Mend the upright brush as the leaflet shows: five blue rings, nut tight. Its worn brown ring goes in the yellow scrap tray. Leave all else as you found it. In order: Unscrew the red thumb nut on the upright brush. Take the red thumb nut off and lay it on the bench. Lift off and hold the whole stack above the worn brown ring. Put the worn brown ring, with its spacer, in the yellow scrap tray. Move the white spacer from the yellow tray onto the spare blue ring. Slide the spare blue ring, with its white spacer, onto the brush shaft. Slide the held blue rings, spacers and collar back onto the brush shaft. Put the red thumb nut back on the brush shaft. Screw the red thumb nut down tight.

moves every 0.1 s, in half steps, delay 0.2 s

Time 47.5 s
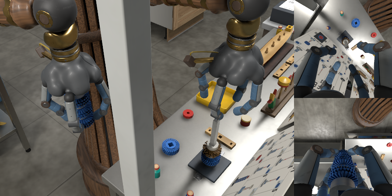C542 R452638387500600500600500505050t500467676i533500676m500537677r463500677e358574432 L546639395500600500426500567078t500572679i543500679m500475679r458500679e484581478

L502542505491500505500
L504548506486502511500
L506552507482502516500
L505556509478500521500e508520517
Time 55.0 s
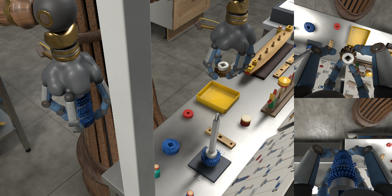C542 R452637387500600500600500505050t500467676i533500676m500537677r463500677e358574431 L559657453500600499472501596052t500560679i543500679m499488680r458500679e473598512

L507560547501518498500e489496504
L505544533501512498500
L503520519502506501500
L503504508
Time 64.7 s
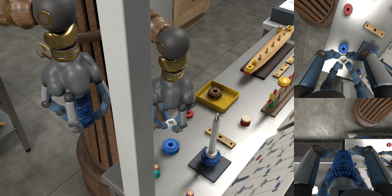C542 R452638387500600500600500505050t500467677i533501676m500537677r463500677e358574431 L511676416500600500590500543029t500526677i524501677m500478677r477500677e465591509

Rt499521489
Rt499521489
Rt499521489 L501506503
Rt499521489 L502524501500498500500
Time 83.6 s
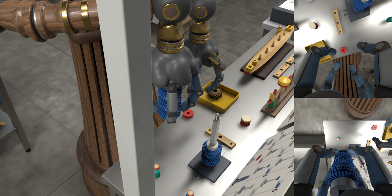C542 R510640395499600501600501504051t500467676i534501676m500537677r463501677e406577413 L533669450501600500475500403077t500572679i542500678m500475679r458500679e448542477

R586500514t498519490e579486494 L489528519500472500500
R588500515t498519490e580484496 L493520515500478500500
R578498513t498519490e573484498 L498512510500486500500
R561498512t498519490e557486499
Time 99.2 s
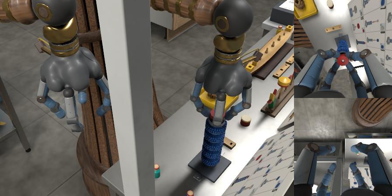C542 R452634387500600500600500504075t500453679i548500679m500547679r452500679e359575431 L541651399500600500597500477035t500527679i528501679m501473678r473500678e477581482

L500500504499444502500t500507500i506499500m500494501
L500496504500422500500m500496501e481464478
L500496504501408498500t500502500m499499501r498500501
L501496503500404500500e483458475
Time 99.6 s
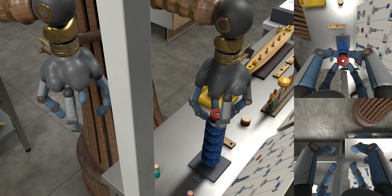C542 R452634387500600500600500504075t500453679i548500679m500547679r452500679e359575431 L541652399499600500600501508046t500533678i532500679m501467678r468500678e475578480

L501498503500402500500
L501496503500402500500e487458475
L501496503501402498500
L501496503501402498500e492458474
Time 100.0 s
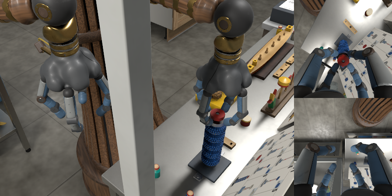C542 R452634387500600500600500504075t500453679i548500679m500547679r452500679e359575431 L541651399499600500567501574047t500534678i534500679m500467679r467500679e470569476

L501498503500404500500
L501496503500404500500e495462476
L502496505500402500500
L501496503500402500500e499464478
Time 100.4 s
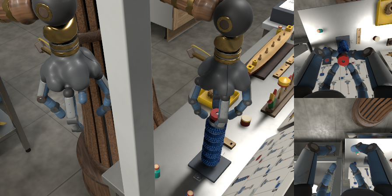C542 R452634387500600500600500504075t500453679i548500679m500547679r452500679e359574431 L541651399500600500498500600047t500534678i534500679m500467679r467500679e467561471

L501498503500402500500
L500498504500404500500e502466481
L500496504500404500500
L501496503500402500500
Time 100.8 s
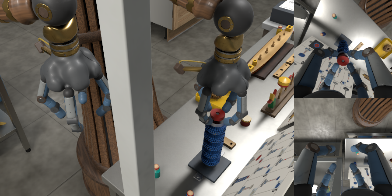C542 R452634387500600500600500504075t500453679i548500679m500547679r452500679e359575431 L541651399500600500424500565047t500534678i534500679m500467679r467500679e466551466

L501498503500402500500e506470481
L501496503500404500500
L500496504500406500500
L500498504500408500500e507474485
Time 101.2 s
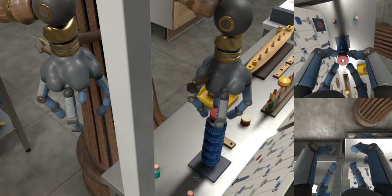C542 R452634387500600500600500504075t500453679i548500679m500547679r452500679e359575431 L541650399500600500400500504047t500534678i534500679m500467679r467500679e466545463

L501498503500408500500
L501496503500408500500
L500496504500408500500e508478486
L501496503500406500500
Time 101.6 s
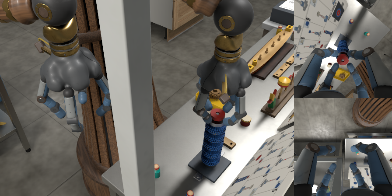C542 R452634387500600500600500504075t500453679i548500679m500547679r452500679e359574431 L541650399500600500423500437047t500534678i534500679m500467679r467500679e466539461

R501498503 L501498503500408500500
L501498503500434500500e505488494
L500498504500470500500
hold
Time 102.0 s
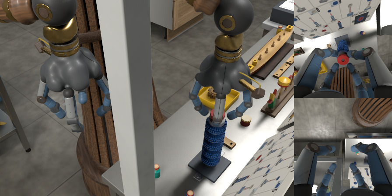C542 R452634387500600500600500504075t500453679i548500679m500547679r452500679e359575431 L541650399500600500481500402047t500534678i534500679m500467679r467500679e467535458

L501498503
Lm500501500r501500500
L501498503501504498500t500495500i494500500m500506500r506500500
L501498503501506498500t500489500i489500500m500510500r510500500
L501498503500506500500t500496498i493500497m500507497r507500497
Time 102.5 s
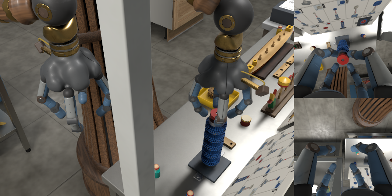C542 R452634387500600500600500504075t500453679i548500679m500547679r452500679e359575431 L541650399500600500488500401047t500534678i534500679m500467679r467500679e467534458

L500498504500506500500t500486493i478500489m500523488r523500488
L500500504500506500500t500476486i466500478m500535477r535500477
L501496503500506500500t500471482i459500471m500541471r541500471
L501496503500522500500
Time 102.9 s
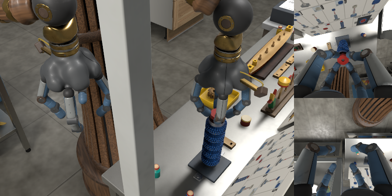C542 R452634387500600500600500504075t500453679i548500679m500547679r452500679e359575431 L541650399501600501483501401032t500527677i527500677m500475677r475500677e467534458

L500496504500546500500t500477487i467501479m501533479r533499479e502506501
L500496504500568500500t500481490i472502484m502529483r529499483
L500496504500582500500t500478487i468501480m502533479r533499479
L501496503499590502500t500473484i462501474m501538474r538500474e501520507
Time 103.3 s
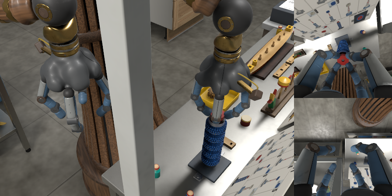C542 R452634387500600500600500504075t500453679i548500679m500547679r452500679e359575431 L541650399501600501465501406030t500525677i525499677m499476677r476500677e467535459

L501496503499594502500t500472482i460501471m501540471r540500471
L501496503500596500500e500522509
L500496504500598500500r540500472
L500496504500598500500
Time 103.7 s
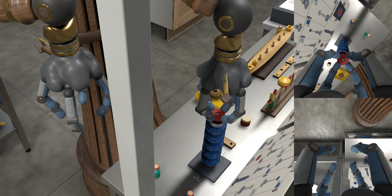C542 R453634387500600500600500504075t500453679i548500679m500547679r452500679e359575431 L541650399500600500410500457030t500525677i525500677m500476677r476500677e466541462

L499496502500596500500e505526509
L498496504500596500500
L500496504499596502500
L500496504499596502500e508528508
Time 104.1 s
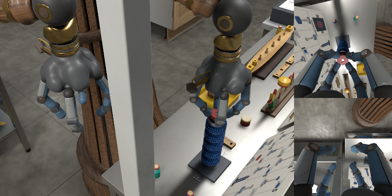C542 R453634387500600500600500504075t500453679i548500679m500547679r452500679e359574431 L541650399501600500405501531030t500525677i525499677m500475677r476500677e465548465

L498496504500596500500
L498496504500596500500
L498496504500596500500e513530510
L498496504500596500500
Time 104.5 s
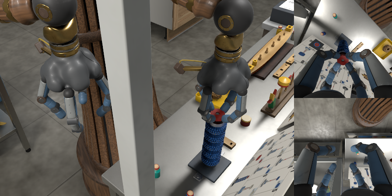C542 R452634387500600500600500504075t500453679i548500679m500547679r452500679e359575431 L541650399500600499443501582030t500525677i525499677m500475677r476500677e465553467

L498496504500598500500e515532511
L498496504502598501500
L500496504502596501500i461503472
L500496504499596502500e518536513
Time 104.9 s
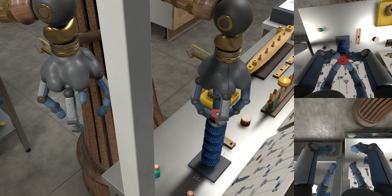C542 R453634387500600500600500504075t500453679i548500679m500547679r452500679e359574431 L541650399500600500514500599030t500525677i525499677m499475677r476500677e467561471

L499496506499596502500
L499496506500596500500e520534513
L499496506500596500500
L499496506500596500500e527534514
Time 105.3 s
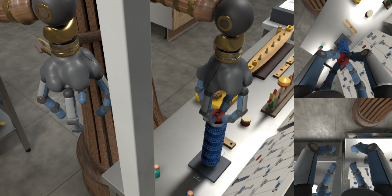C542 R452634387500600500600500504075t500453679i548500679m500547679r452500679e359575431 L541650399500600500578500563030t500525677i525500677m499476677r476500677e470570476

L500496504500596500500
L500496504500596500500e529534513
L500496504499596502500
L500496504499574502500
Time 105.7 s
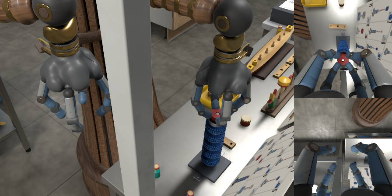C542 R452634387500600500600500504075t500453679i548500679m500547679r452500679e359574431 L541650399500600500600500493030t500525677i525500677m500476677r476500677e475578481

L502496505500534500500e513506499
hold
hold
hold
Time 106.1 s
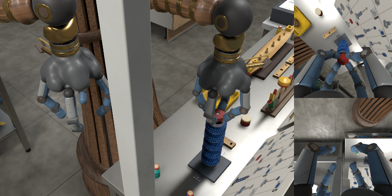C542 R453634387500600500600500504075t500453679i548500679m500547679r452500679e359574431 L541650399500600500583500444030t500525677i525500677m500476677r476500677e479584484

L500496504500496500500t500485492i478501488m501522488r522500488
L500496504500494500500t500499500i499500500m500501500r501500500
L502496505500494500500t500501500i501500500m500499500r499500500
L502498505500494500500t500501500m500499500r499500500
